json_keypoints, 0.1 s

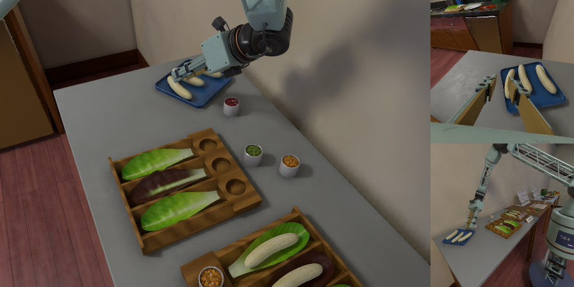R 514 -669 109, 67 35 -66, 26 -94 -24, 36. Base. Camera -254 -346 689, 60 -34 -73, -46 -89 4
{"arm": {"points": [434.2, -711.4, 187.9, 506.9, -643.3, 115.4, 521.2, -695.6, 102.1]}, "base": [0.0, 0.0, 0.000]}

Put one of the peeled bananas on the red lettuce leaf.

{"arm": {"points": [444.4, -711.7, 175.6, 524.3, -650.9, 104.2, 533.4, -704.3, 90.8]}, "base": [-0.1, 0.1, 0.000]}
